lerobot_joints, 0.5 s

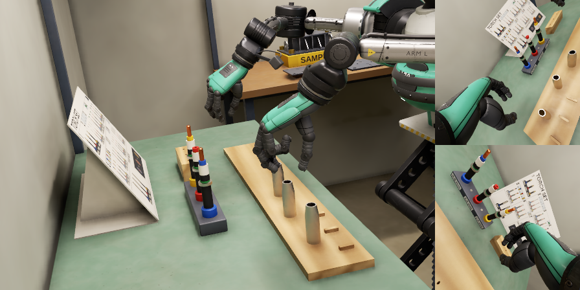R joints 108 47 -93 110 61 -82 42, 542 -159 162, 5 -35 -93, 96 28 -5, 18, tips 14 30 124, 24 63 126, 6 64 126, -10 40 66, -22 39 60. L joints 125 74 -110 106 98 -58 1, 523 289 179, 0 1 -100, -87 50 1, 34, tips 15 -22 124, 24 -71 125, 6 -71 125, -10 -40 66, -21 -39 59. Torso joints 248. Base. Camera 774 1106 519, -15 -93 -32, -97 20 -12
{"right_j1.pos": 107.5, "right_j2.pos": 46.5, "right_j3.pos": -92.9, "right_j4.pos": 110.1, "right_j5.pos": 60.9, "right_j6.pos": -81.7, "right_j7.pos": 42.1, "right_grip.pos": 19, "right_thumb_x.pos": 14.5, "right_thumb_y.pos": 30.0, "right_thumb_z.pos": 124.1, "right_index_x.pos": 23.6, "right_index_y.pos": 62.9, "right_index_z.pos": 125.8, "right_middle_x.pos": 6.4, "right_middle_y.pos": 63.7, "right_middle_z.pos": 125.6, "right_ring_x.pos": -10.2, "right_ring_y.pos": 40.3, "right_ring_z.pos": 65.8, "right_little_x.pos": -21.7, "right_little_y.pos": 39.2, "right_little_z.pos": 59.7, "left_j1.pos": 124.8, "left_j2.pos": 73.9, "left_j3.pos": -109.5, "left_j4.pos": 105.5, "left_j5.pos": 98.2, "left_j6.pos": -58.4, "left_j7.pos": 1.1, "left_grip.pos": 35, "left_thumb_x.pos": 15.3, "left_thumb_y.pos": -22.4, "left_thumb_z.pos": 124.3, "left_index_x.pos": 23.6, "left_index_y.pos": -71.5, "left_index_z.pos": 125.3, "left_middle_x.pos": 6.4, "left_middle_y.pos": -71.3, "left_middle_z.pos": 125.1, "left_ring_x.pos": -9.8, "left_ring_y.pos": -40.1, "left_ring_z.pos": 65.8, "left_little_x.pos": -21.2, "left_little_y.pos": -38.9, "left_little_z.pos": 59.1, "t1.pos": 247.6, "forward.pos": 0.0, "left.pos": 0.0, "turn_left.pos": 0.0}

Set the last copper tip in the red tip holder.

{"right_j1.pos": 98.7, "right_j2.pos": 77.8, "right_j3.pos": -92.6, "right_j4.pos": 127.2, "right_j5.pos": 72.5, "right_j6.pos": -57.3, "right_j7.pos": 25.0, "right_grip.pos": 19, "right_thumb_x.pos": 14.3, "right_thumb_y.pos": 30.6, "right_thumb_z.pos": 124.1, "right_index_x.pos": 23.6, "right_index_y.pos": 62.8, "right_index_z.pos": 125.8, "right_middle_x.pos": 6.3, "right_middle_y.pos": 62.8, "right_middle_z.pos": 125.6, "right_ring_x.pos": -10.3, "right_ring_y.pos": 40.3, "right_ring_z.pos": 65.9, "right_little_x.pos": -21.5, "right_little_y.pos": 39.0, "right_little_z.pos": 59.8, "left_j1.pos": 124.5, "left_j2.pos": 73.7, "left_j3.pos": -109.7, "left_j4.pos": 105.4, "left_j5.pos": 98.1, "left_j6.pos": -58.1, "left_j7.pos": 1.1, "left_grip.pos": 36, "left_thumb_x.pos": 15.4, "left_thumb_y.pos": -22.2, "left_thumb_z.pos": 124.3, "left_index_x.pos": 23.6, "left_index_y.pos": -71.5, "left_index_z.pos": 125.3, "left_middle_x.pos": 6.4, "left_middle_y.pos": -71.4, "left_middle_z.pos": 125.1, "left_ring_x.pos": -9.6, "left_ring_y.pos": -40.7, "left_ring_z.pos": 65.3, "left_little_x.pos": -21.5, "left_little_y.pos": -38.9, "left_little_z.pos": 58.6, "t1.pos": 249.2, "forward.pos": 0.0, "left.pos": 0.0, "turn_left.pos": 0.0}
